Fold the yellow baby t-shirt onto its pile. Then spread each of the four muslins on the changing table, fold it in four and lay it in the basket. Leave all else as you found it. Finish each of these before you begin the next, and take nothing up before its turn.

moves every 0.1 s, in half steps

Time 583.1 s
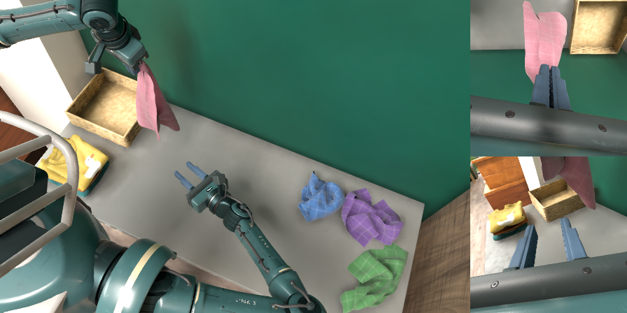C561 R478742375430514570571500570033e547708273 L452679407508598519420495560002e376645389

hold
R492484506500508500500
R481468510500514500497
R477466512500516500500
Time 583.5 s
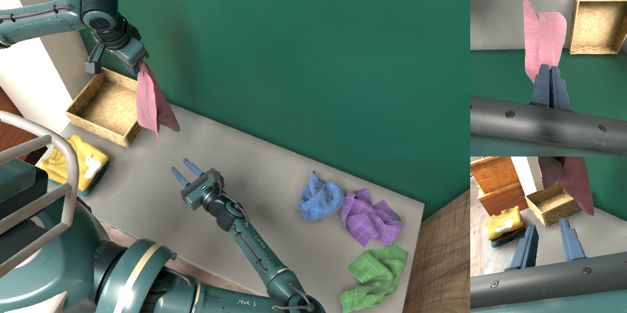C561 R476738377435514575576500565030e547709273 L452679407508598519420495560002e376645389

R478470514503514501500
R477476516503512501500
R477482518503510501500
R477486523503508501500
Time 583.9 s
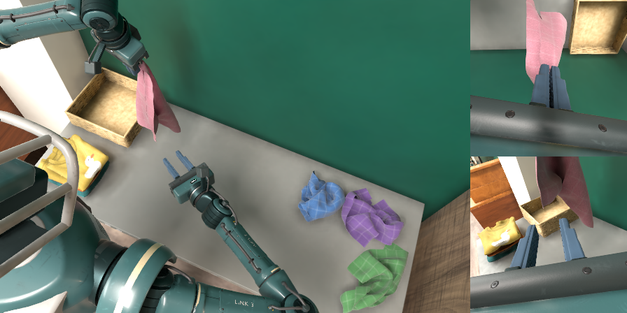C561 R471733381442512580581500559030e545716274 L452679407508598519420495560002e376645389

R479488526503508501500
R478490529
R478494529501504502500
R487498521501502502500
